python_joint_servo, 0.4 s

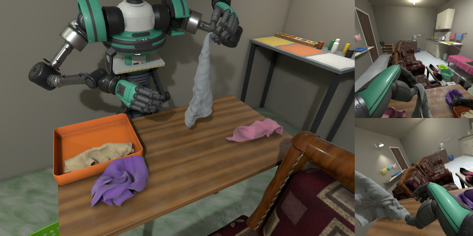R joints 23 51 -21 120 60 -26 62, 541 -99 193, 21 90 -38, 97 -15 19, 48, tips 15 15 124, 21 78 125, 4 78 126, -13 79 122, -27 81 109. L joints 72 47 -34 118 58 -71 70, 560 93 371, 26 -62 -74, -96 -10 -25, 0, tips 16 -43 122, 21 -57 125, 4 -56 124, -13 -53 122, -28 -54 109. Torso joints 199. Base. Camera 1140 -333 541, -73 38 -56, 46 89 1
right.servo_j([0.393, 0.888, -0.364, 2.102, 1.044, -0.448, 1.074])
right.gripper.move(0.048)
right.move_thumb(0.015, 0.015, 0.124)
right.move_index(0.021, 0.078, 0.125)
right.move_middle(0.004, 0.078, 0.126)
right.move_ring(-0.013, 0.079, 0.122)
right.move_little(-0.027, 0.081, 0.109)
left.servo_j([1.265, 0.823, -0.595, 2.060, 1.011, -1.247, 1.218])
left.gripper.move(0.000)
left.move_thumb(0.016, -0.043, 0.122)
left.move_index(0.021, -0.057, 0.125)
left.move_middle(0.004, -0.056, 0.124)
left.move_ring(-0.013, -0.053, 0.122)
left.move_little(-0.028, -0.054, 0.109)
torso.move(0.199)
base.move(0.000, 0.000, 0.000)

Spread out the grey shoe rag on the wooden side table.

right.servo_j([0.241, 0.680, -0.239, 2.253, 0.593, -0.633, 1.364])
right.gripper.move(0.047)
right.move_thumb(0.015, 0.016, 0.124)
left.servo_j([1.335, 0.733, -0.696, 2.094, 0.754, -1.417, 1.465])
left.move_thumb(0.016, -0.049, 0.120)
left.move_index(0.021, -0.051, 0.123)
left.move_middle(0.004, -0.055, 0.124)
